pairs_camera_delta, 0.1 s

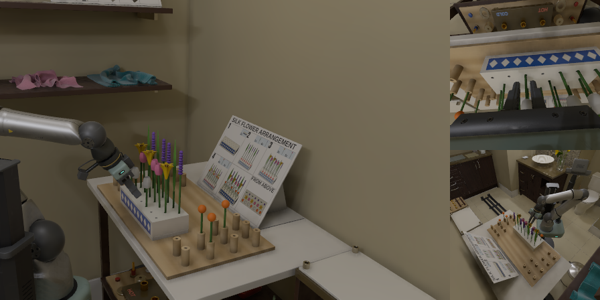R -269 125 1332, 42 74 52, -50 -28 82, 18. Camera 670, 4 -95 -31

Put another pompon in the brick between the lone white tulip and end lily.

position x=+13 y=+6 z=-22 rotation rx=+0.0 ry=+0.0 rz=+0.1 grip=+3
